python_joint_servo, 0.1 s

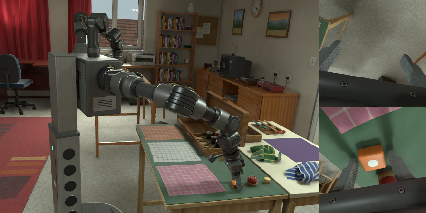R joints 93 78 -120 80 -49 -4 121, 455 -689 20, 26 -13 -96, 47 88 0, 57. L joints -8 134 15 130 -61 34 149, 356 423 317, 0 0 -100, 0 100 0, 110. Torso joints 700. Base. Camera -403 -1409 642, 51 82 -27, 86 -51 5
right.servo_j([1.626, 1.369, -2.096, 1.400, -0.854, -0.062, 2.110])
right.gripper.move(0.057)
left.servo_j([-0.141, 2.337, 0.265, 2.273, -1.062, 0.591, 2.594])
left.gripper.move(0.110)
torso.move(0.700)
base.move(0.000, 0.000, 0.000)

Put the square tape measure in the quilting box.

right.servo_j([1.627, 1.369, -2.096, 1.399, -0.855, -0.061, 2.109])
right.gripper.move(0.052)
